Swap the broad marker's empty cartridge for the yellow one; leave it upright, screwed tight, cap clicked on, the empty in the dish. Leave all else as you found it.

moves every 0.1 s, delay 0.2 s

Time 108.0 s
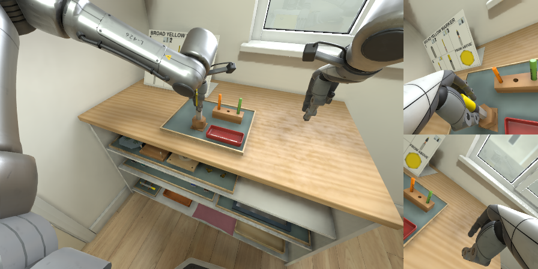C543 R571557339500600500539500592014t515529634i516572636m507547580r489543571e637518274 L498576377501600499540499409026t515470634i526428636m507429635r489457571e428494333

L500498499500448502500e550501505
L500499499500458502500e545495499
L500499499500473502500e533493496
L500498498500488501500
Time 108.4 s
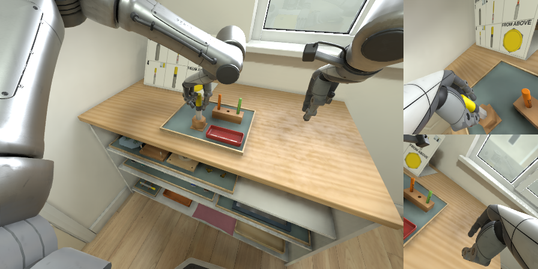C543 R571558339500600500539500592014t515529634i516572636m507547580r489543571e637518274 L497576377501600500592499461026t515470634i526428636m507429635r489457571e446492333

hold
hold
Lt500499500i500501500
L499500500500501500500t501496500i500505500m500504500
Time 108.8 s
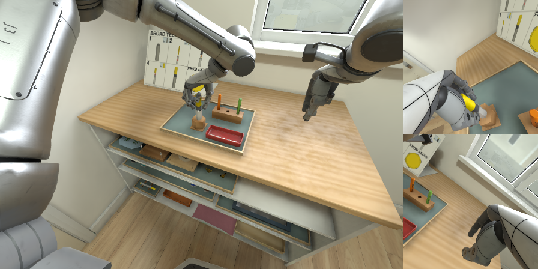C543 R571558339500600500539500592014t515529634i516572636m507547580r489543571e637519274 L498576376500600500597500477026t515470634i526428636m507429635r489457571e450491333

L499500500500502500500t501495500i500505500m500505500
L499499499500503500500t501495500i500506500m500505500
L499499499500503500500t501496500i500506500m500505500
L499499499500506500500t500501500i500506500m500500499
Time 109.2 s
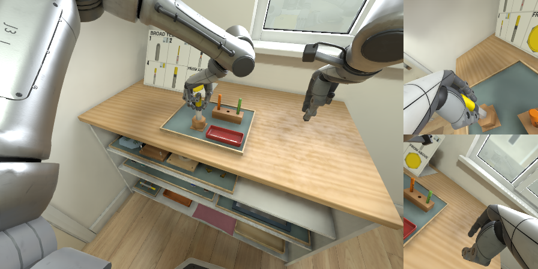C543 R571558339500600500539500592014t515529634i516572636m507547580r489543571e637519274 L498576377500600500597500475017t516466634i526434636m507432636r489457571e450491333

L499499499500516500500t500498499i500502499m500501499
L499499499500528500500t501491497i499503498m500504498r500500499
L499500499500542500500t502484496i499504498m500507498r500500497e468497497
L499499499500552499500t502481494i498507497m499509497
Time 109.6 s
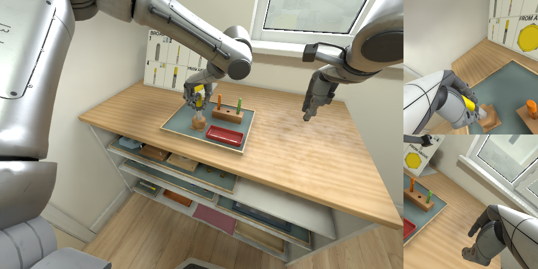C543 R571558339500600500539500592014t515529634i516572636m507547580r489543571e637519274 L498576376499600499589500455015t516466634i526437635m507433635r489457571e445491332

L498499498500557499500t502482495r500500497
L498499499500558499500t501484495i499507498r500500497e440511494
L498500499500558499500t501484495m500509496r500500497
L499499499500559498500t501484495r500500497e440519490
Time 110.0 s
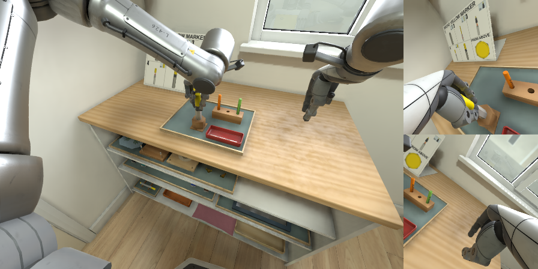C543 R571558339500600500539500592014t515529634i516572636m507547580r489543571e637519274 L498576376499600499533500406012t516464634i525437635m506434635r489456567e426492330

L499499499500559498500t501484495r500499497
L498499499500558498500t501484495r500499497
L498499499500552498500t501484495r500499497e470511490
L498500500500545498500t501484495r500499498
